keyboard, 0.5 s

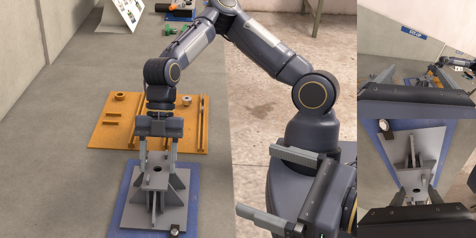R -39 636 784, -3 87 -50, 100 0 -7, 58. L 130 413 484, -84 7 54, 50 -26 82, 110. Base. Camera 736, 1 54 84, 100 -2 0

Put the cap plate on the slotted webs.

R> f8 s1 z15
